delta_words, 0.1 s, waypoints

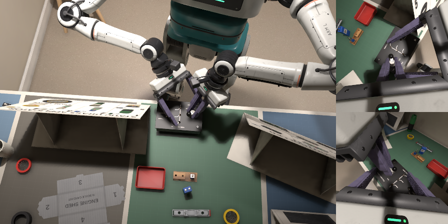R 69 961 380, 47 66 -58, -78 0 -63, 114. L 88 956 378, -31 93 -21, -56 0 83, 18. Base. Camera 1023, 0 93 37, 100 0 0

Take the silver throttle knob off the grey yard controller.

R left 6 down 23 away 3 tipaway 3 cw 1 tipleft 2 close 1 L left 4 up 14 near 3 cw 1 close 18 B500500500
